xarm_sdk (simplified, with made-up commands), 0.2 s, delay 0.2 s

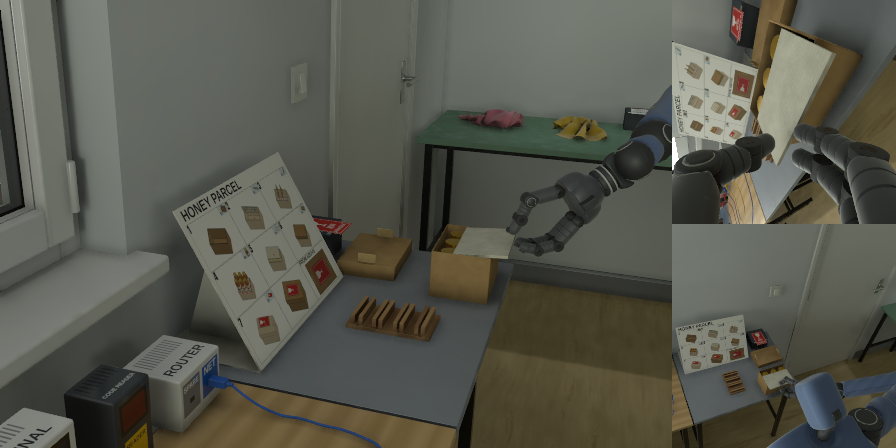R 592 -188 131, 70 43 -57, -48 -31 -82, 19, tips 0 -21 177, 15 20 178, -15 20 178. Base. Camera 349 1289 661, 38 -86 -33, -91 -41 2
arm.set_servo_cartesian([591.7, -187.6, 130.7, -124.7, -0.4, -58.1])
arm.set_gripper_position(105)
arm.move_thumb(0.0, -21.4, 176.6)
arm.move_index(15.2, 20.0, 178.1)
arm.move_middle(-15.2, 19.9, 178.0)
base.move(0.0, 0.0, 0.0)

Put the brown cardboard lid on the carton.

arm.set_servo_cartesian([620.8, -184.6, 132.1, -125.6, -0.4, -57.9])
arm.set_gripper_position(103)
arm.move_thumb(0.0, -21.9, 176.4)
arm.move_index(15.2, 19.6, 178.0)
arm.move_middle(-15.2, 19.5, 178.2)
